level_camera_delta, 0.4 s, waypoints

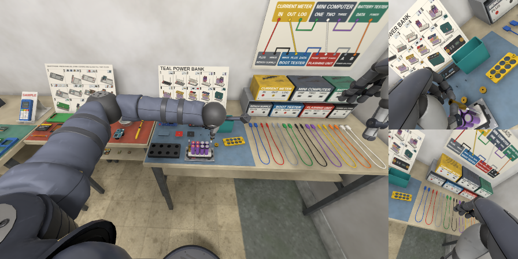R 316 181 223, 0 100 0, 34 0 94, 96, tips 15 -12 123, 21 106 124, 4 106 125, -13 107 122, -28 104 102. L 75 466 431, 0 100 1, -4 1 -100, 1, tips 18 -35 106, 19 -55 108, 7 -45 63, -10 -43 56, -22 -42 51. Base. Camera 620, 0 71 70, 100 0 0

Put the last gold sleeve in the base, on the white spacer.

R500500500 L501510500505500503499t501495497i501505497m500500500r500500500l500501500 B500500500
